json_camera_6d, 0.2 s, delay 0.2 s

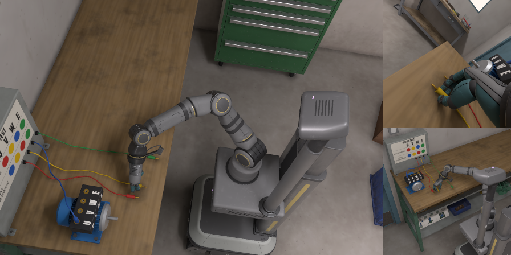R -202 216 1359, -9 54 84, -19 82 -54, 9, tips 13 27 104, 20 48 105, 5 49 105. Base. Camera 1285, 9 -54 -84
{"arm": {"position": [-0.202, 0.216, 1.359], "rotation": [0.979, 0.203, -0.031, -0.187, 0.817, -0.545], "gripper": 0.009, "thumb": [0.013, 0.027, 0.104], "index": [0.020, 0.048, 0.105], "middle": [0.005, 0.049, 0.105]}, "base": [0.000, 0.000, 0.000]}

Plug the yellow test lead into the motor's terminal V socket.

{"arm": {"position": [-0.201, 0.213, 1.354], "rotation": [0.976, 0.215, 0.005, -0.178, 0.820, -0.545], "gripper": 0.000, "thumb": [0.015, 0.044, 0.098], "index": [0.019, 0.039, 0.102], "middle": [0.005, 0.041, 0.102]}, "base": [0.000, 0.000, 0.000]}
